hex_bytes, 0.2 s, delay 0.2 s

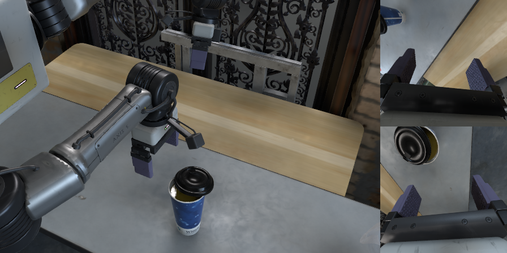R -74 628 608, -1 100 -2, -46 -2 -89, 94. L 17 633 968, -16 93 -33, 6 35 94, 94. Base. Camera 919, -1 67 74, 100 1 0

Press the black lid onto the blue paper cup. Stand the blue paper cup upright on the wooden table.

81E7B08117E87F881600085D7968D193E84269F000800800800
